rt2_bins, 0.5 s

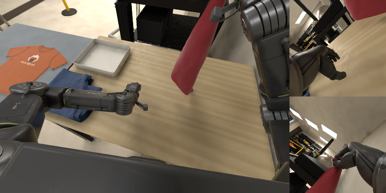R 597 -137 494, 88 17 -44, 43 8 90, 0, tips 12 34 105, 19 42 106, 3 40 106, -11 38 102, -23 40 92. L 457 95 71, 26 -1 -97, -97 4 -26, 44, tips 13 -11 104, 18 -67 105, 3 -68 105, -11 -68 102, -23 -69 92. Base. Head 8 58. Camera 122 10 601, 52 7 -85, 14 -99 0

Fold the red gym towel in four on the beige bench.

0 125 138 142 129 119 131 255 128 128 128 128 128 128 128 128 128 128 128 128 128 128 128 128 128 128 128 128 128 116 128 128 128 128 128 128 128 128 128 128 128 128 128 128 128 128 128 128 128 128
